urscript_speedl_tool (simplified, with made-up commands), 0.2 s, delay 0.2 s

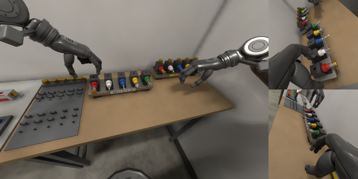R 272 266 316, -27 96 -7, -94 -25 22, 40, tips 15 19 125, 23 74 125, 6 75 125, -10 40 66, -21 39 60. L -178 229 301, -1 100 4, -91 1 -42, 70, tips 15 -4 124, 24 -88 125, 6 -90 125, -10 -40 66, -21 -39 60. Base. Head -15 31. Camera 362, 5 72 69, 100 -7 0

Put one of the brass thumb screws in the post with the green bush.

right: speedl(in_tool([0.000, 0.000, 0.000, 0.00, 0.00, 0.00]), a=5)
right: rq_move(148)
right: set_thumb([0.000, 0.000, 0.000])
right: set_index([0.000, 0.000, 0.000])
right: set_middle([0.000, 0.000, 0.000])
right: set_ring([0.000, 0.000, 0.000])
right: set_little([0.000, 0.000, 0.000])
left: speedl(in_tool([-0.085, 0.017, 0.026, -0.01, 0.02, -0.70]), a=5)
left: rq_move(150)
left: set_thumb([-0.002, -0.011, 0.000])
left: set_index([0.000, 0.006, 0.000])
left: set_middle([0.000, 0.021, 0.000])
left: set_ring([0.000, 0.000, 0.000])
left: set_little([0.000, 0.000, 0.000])
set_base([0.000, 0.000, 0.00])
set_head([0.00, 0.00])
